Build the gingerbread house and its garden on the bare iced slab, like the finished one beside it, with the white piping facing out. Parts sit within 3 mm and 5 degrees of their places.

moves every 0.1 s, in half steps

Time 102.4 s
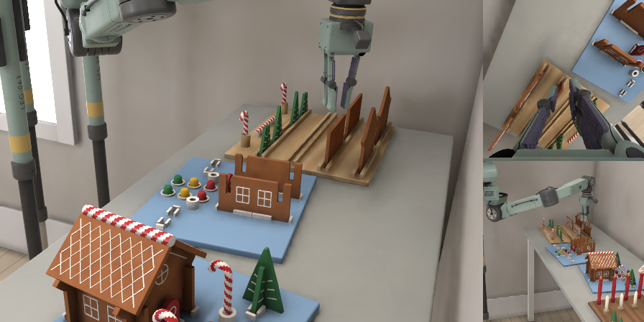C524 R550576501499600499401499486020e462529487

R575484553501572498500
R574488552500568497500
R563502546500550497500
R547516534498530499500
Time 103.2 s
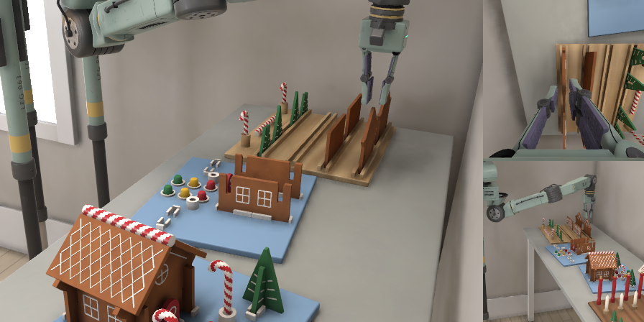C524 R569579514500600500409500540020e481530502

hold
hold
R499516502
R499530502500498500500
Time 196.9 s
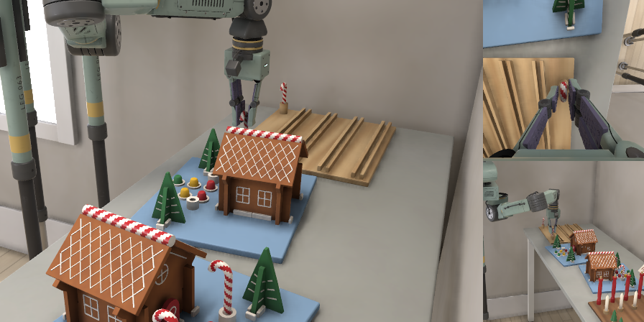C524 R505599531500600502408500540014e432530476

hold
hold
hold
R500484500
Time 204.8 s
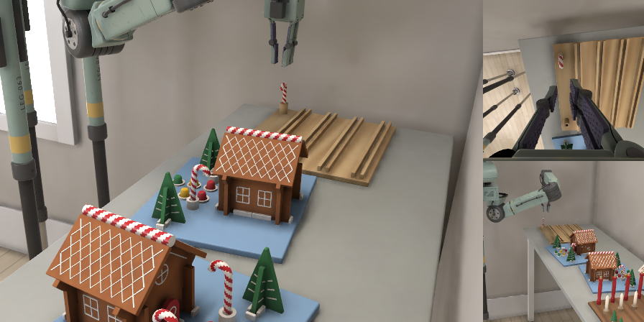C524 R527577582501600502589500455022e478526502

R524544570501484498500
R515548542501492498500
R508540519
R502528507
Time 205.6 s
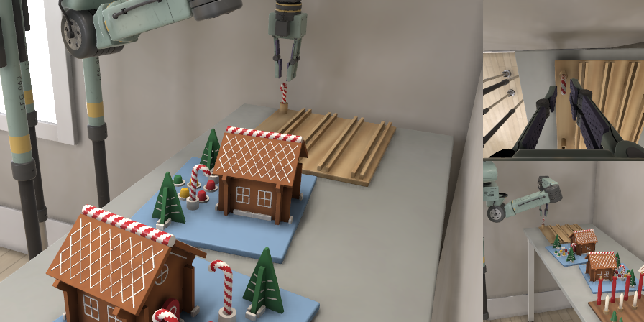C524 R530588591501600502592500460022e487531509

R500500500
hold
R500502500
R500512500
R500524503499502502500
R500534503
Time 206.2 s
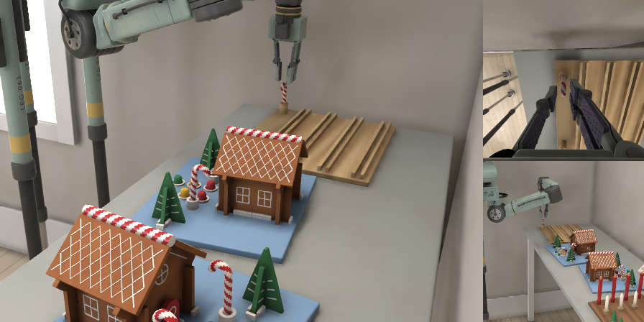C524 R530590591501600502591500460022e487532510

R502540501
R500534500
R499520502
R500512500
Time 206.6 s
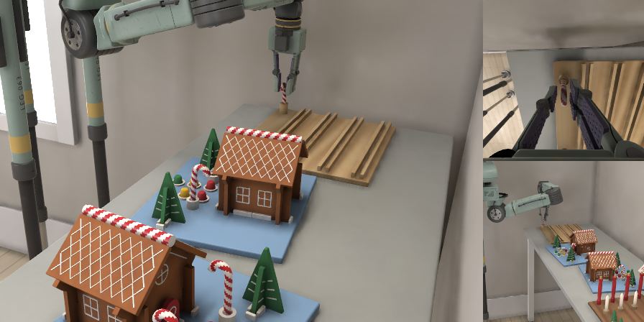C524 R530597591501600502591500459022e488535510

R500508500
hold
hold
R500500500500500500486
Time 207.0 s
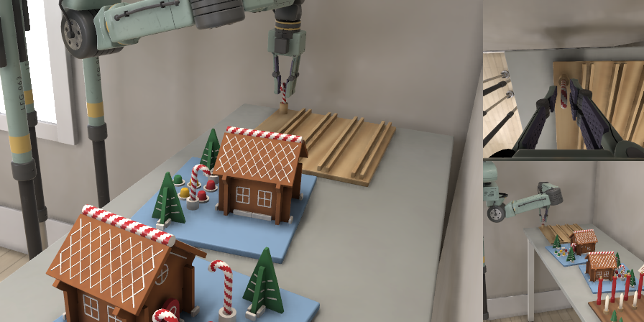C524 R530599591501600502591500459022e489536509

hold
hold
hold
hold
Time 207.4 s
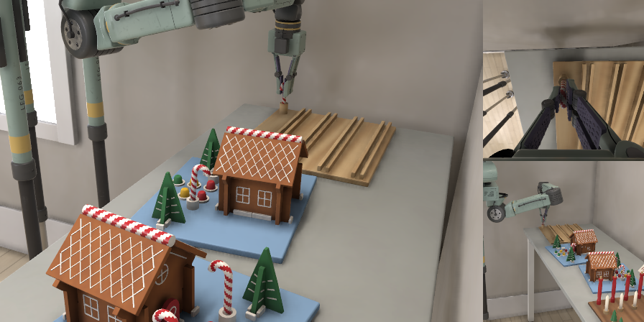C524 R530599591501600502591500459009e489536509

hold
R500484500
R500466500
R498450496
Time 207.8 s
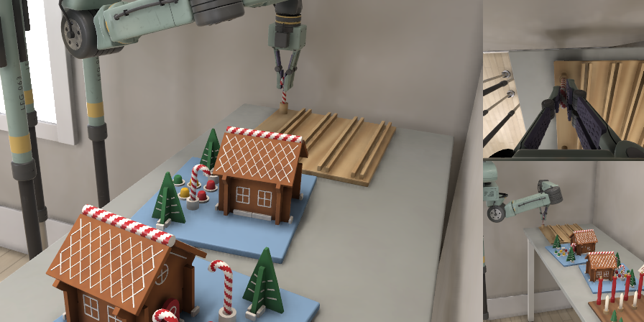C524 R530594591501600502591500459009e488534510

R497442488500498500500
R488444460500488500500
R476454433500478500500
R467470411498468499500
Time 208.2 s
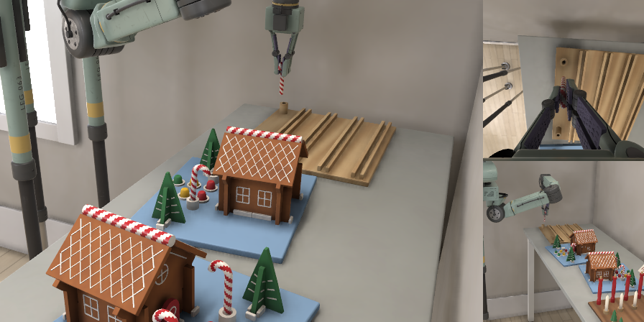C524 R526583581501600502595499470009e481530504

R464484403497458500500
R463494401499450502500
R464498399499448502500
R464498399497450500500
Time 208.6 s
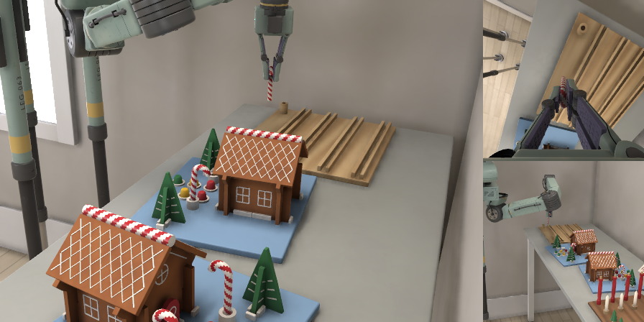C524 R518581558501600502600499507009e466535488

R464498399497450500500e413510445
R464498399499450502500e407500453
R463496398499448502500e404496461
R463498398499448502500e405502466
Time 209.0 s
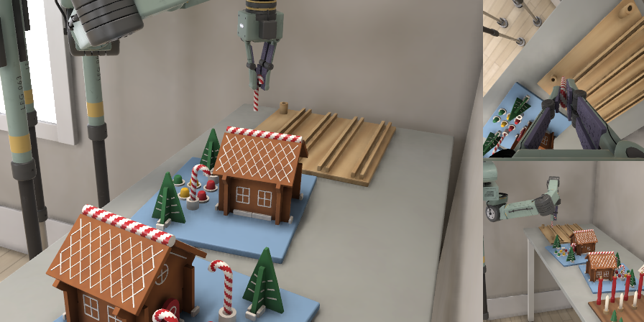C524 R510580536501600501590499544009e446537477

R463498401497450500500e406498475
R465496402497450500500e411500481
R464496399497450500500e412494490
R464498399499450502500e415500492
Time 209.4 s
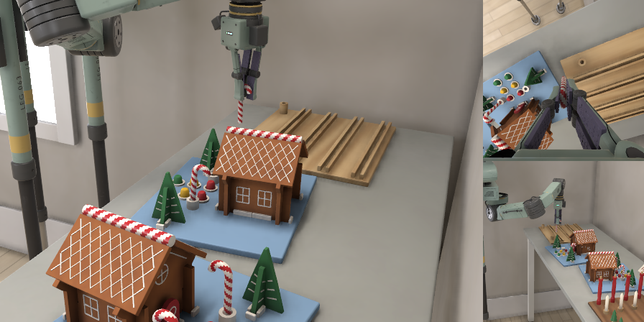C524 R502580514500600501567499574009e425537473

R463500401499450502500e420496499
R466508403497452500500e429502500
R468516404497454500500e434498504
R471534417500464500500e445510503
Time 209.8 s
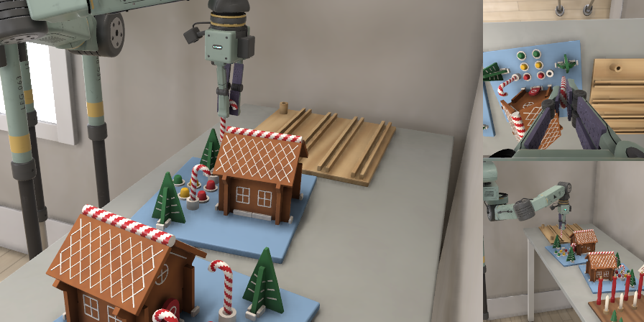C524 R494582492500600500537500593009e409537473

R476546433500474500500e458528498
R485546463497486500500
R494538485
R500524497
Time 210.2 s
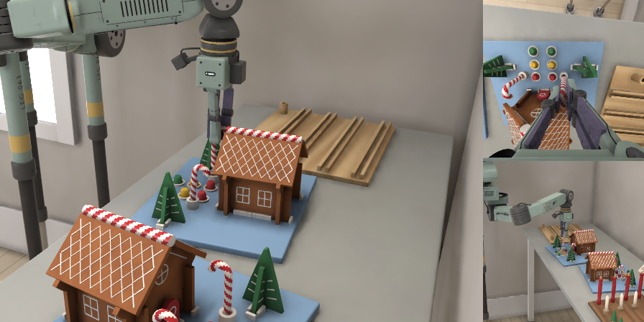C524 R491591485500600500529500596009e402543473

R502514501500500500500
R502508501
hold
R499502502
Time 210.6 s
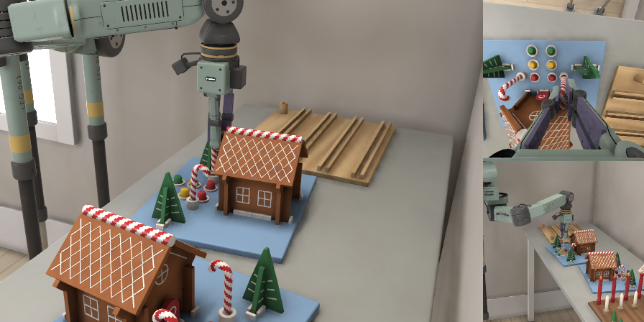C524 R491593485500600500529500596009e402544472

hold
R500500500
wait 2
R500504500
R499508502499500502500
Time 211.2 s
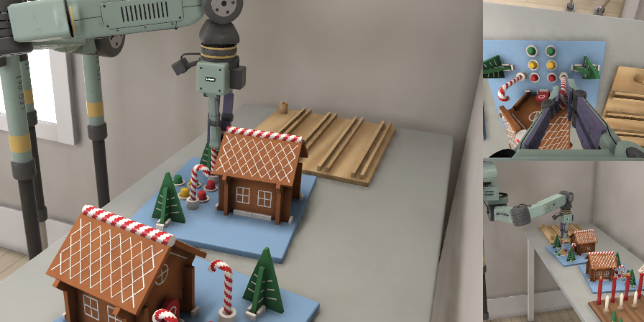C524 R491593485500600500529500596009e402544472

R499510502
R500510500
R500510500
R500510500
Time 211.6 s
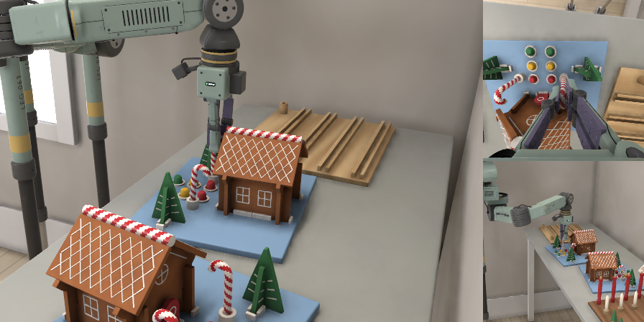C524 R491596485499600499529501596009e402545472

R501510498502500501500
R502510497505498504500
R504510498506498505500
R504510498505500506500
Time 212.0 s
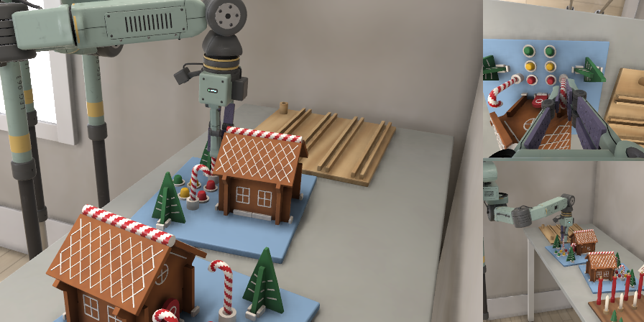C524 R491598485497600502528499596009e404546472

R502506497504500505500
R501504498503498502500
hold
hold
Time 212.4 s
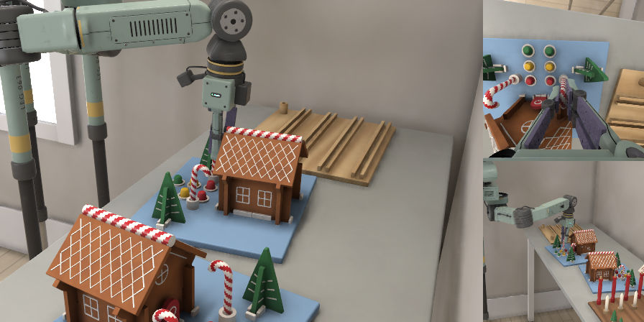C524 R492599485495600505527497596009e406547471

R500502500499500502509
hold
hold
hold
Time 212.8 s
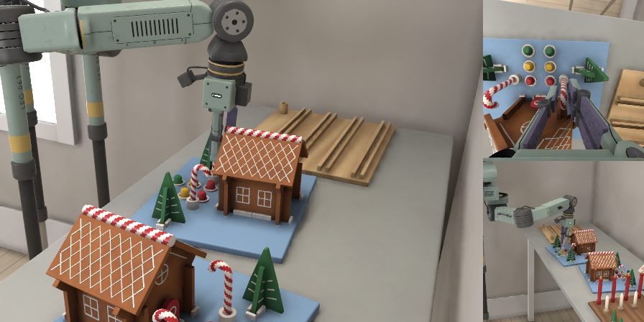C524 R492599485494600504527498596018e406547471

hold
hold
R500482500
R500460500500500500540
R500432500500500500540
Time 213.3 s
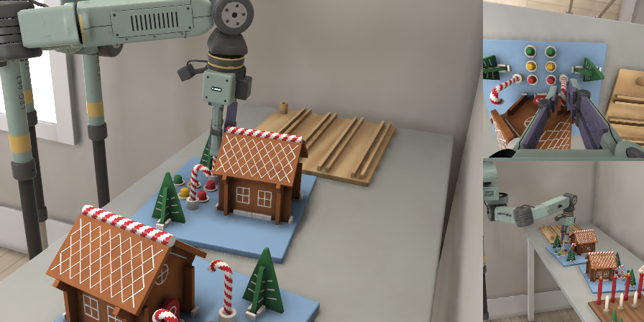C524 R492595485494600504527498596018e406545472

R500414500502500501540
R501402498500500500540
R500402500500500500540
R500410500500500500538
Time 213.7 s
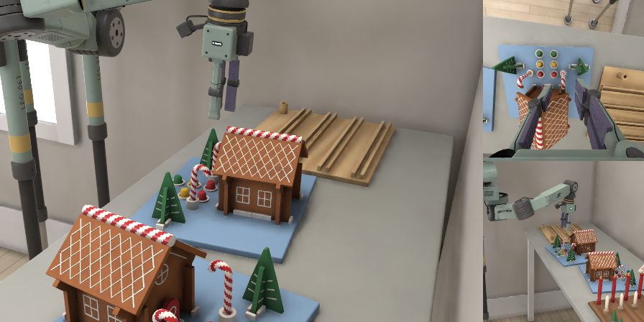C524 R492574484494600504528498596046e408535474

R502422501e510458513
R502444501e509466512
R500468500
R498488499502500501500
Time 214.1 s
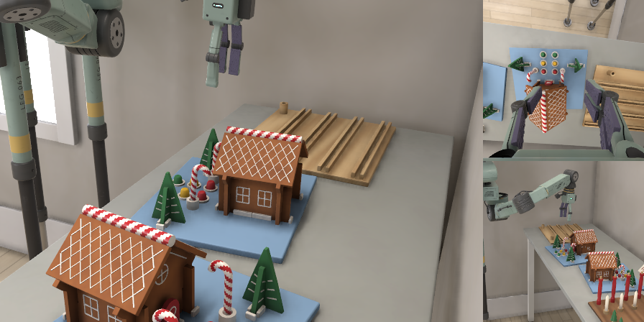C524 R492562485494600504528498596075e410528476

hold
hold
hold
hold
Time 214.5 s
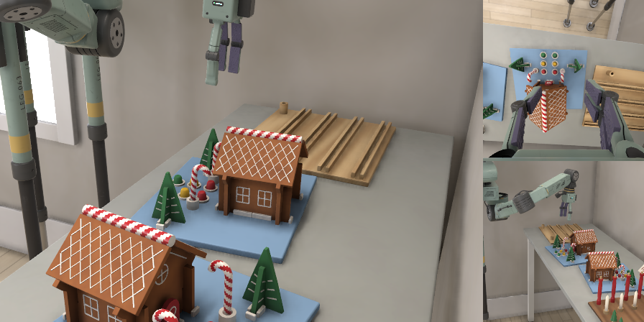C524 R492561485494600505528497596075e410528476

hold
hold
hold
hold
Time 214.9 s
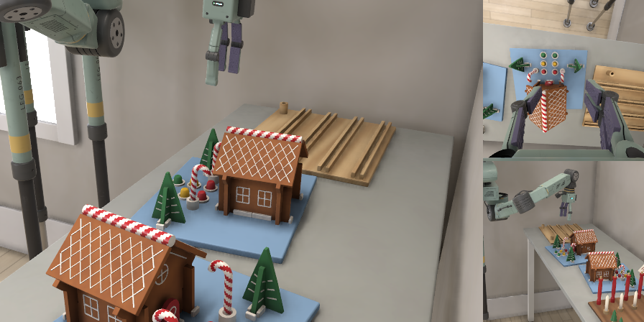C524 R492561485494600505528497596075e410528476

done
